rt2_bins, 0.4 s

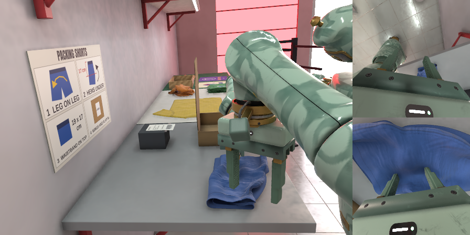R 454 -96 17, 1 1 -100, -9 100 0, 68. L 418 266 182, 0 1 -100, 87 -50 -1, 66. Base. Camera 447 677 435, 22 -93 -29, -98 -21 -7

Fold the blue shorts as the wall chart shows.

0 129 128 138 128 128 128 105 128 128 128 128 128 128 103 128 128 128
